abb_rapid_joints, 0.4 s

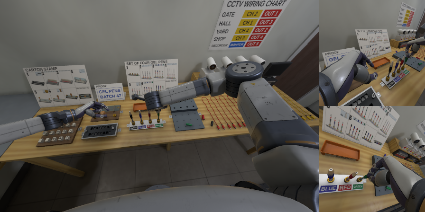R joints 91 20 -110 105 51 -86 120, 538 -51 138, 1 2 -100, 90 -44 0, 0, tips 11 41 123, 22 44 122, 7 60 126, -10 43 56, -22 42 51. L joints 95 71 -128 100 21 23 100, 533 249 175, 3 -73 -68, -92 24 -30, 10, tips 15 -29 124, 15 -64 125, 7 -44 74, -10 -40 66, -21 -39 60. Torso joints 724. Base. Head -7 49. Camera 127 -9 653, 66 -8 -75, -12 -99 0
T_ROB_R: MoveAbsJ [90.6,19.5,-110.3,105.0,50.8,-86.3,119.7], vmax, fine, tool0;
T_ROB_R: g_MoveTo 0.0;
T_ROB_R: Set_thumb [11.3,41.5,123.2];
T_ROB_R: Set_index [22.0,44.1,122.0];
T_ROB_R: Set_middle [6.7,59.8,126.4];
T_ROB_R: Set_ring [-10.1,43.0,56.0];
T_ROB_R: Set_little [-21.9,41.6,51.1];
T_ROB_L: MoveAbsJ [94.5,71.1,-127.7,99.9,21.2,22.8,99.6], vmax, fine, tool0;
T_ROB_L: g_MoveTo 10.0;
T_ROB_L: Set_thumb [15.2,-29.0,124.0];
T_ROB_L: Set_index [15.4,-64.3,124.9];
T_ROB_L: Set_middle [6.5,-43.7,74.1];
T_ROB_L: Set_ring [-9.9,-40.1,66.0];
T_ROB_L: Set_little [-21.0,-39.0,59.5];
Set_torso [723.9];
Set_base [0.0,0.0,0.0];
Set_head [-6.9,48.6];

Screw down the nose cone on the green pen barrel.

T_ROB_R: MoveAbsJ [85.8,11.7,-104.3,92.1,61.4,-103.5,140.3], vmax, fine, tool0;
T_ROB_R: Set_thumb [18.8,57.7,117.2];
T_ROB_R: Set_index [23.4,51.2,124.9];
T_ROB_R: Set_middle [5.2,44.5,118.5];
T_ROB_R: Set_ring [-10.3,43.2,55.9];
T_ROB_R: Set_little [-21.4,41.3,51.3];
T_ROB_L: MoveAbsJ [94.0,71.0,-127.4,100.0,21.5,22.6,99.1], vmax, fine, tool0;
T_ROB_L: g_MoveTo 10.2;
T_ROB_L: Set_thumb [15.2,-28.5,124.0];
T_ROB_L: Set_index [15.3,-64.4,124.8];
T_ROB_L: Set_middle [6.4,-43.6,73.4];
T_ROB_L: Set_little [-20.7,-39.0,59.6];
Set_torso [726.7];
Set_base [0.0,-0.2,0.0];
